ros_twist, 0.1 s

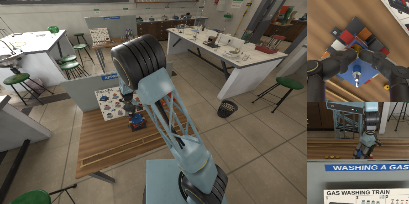R 578 375 899, 0 1 -100, 86 -51 0, 2, tips 0 -14 172, 30 104 172, 0 11 174, -30 104 172. Camera 19 200 1644, 69 -2 -73, -3 -100 0

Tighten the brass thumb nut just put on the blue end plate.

twist: {linear: {x: -0.001, y: 0.004, z: 0.000}, angular: {x: -0.03, y: -0.03, z: -1.94}}
gripper: {position: 0.000}
thumb: {thumb_x: 0.000, thumb_y: -0.030, thumb_z: 0.021}
index: {index_x: 0.000, index_y: 0.000, index_z: 0.000}
middle: {middle_x: 0.000, middle_y: 0.050, middle_z: 0.030}
ring: {ring_x: 0.000, ring_y: -0.024, ring_z: 0.006}
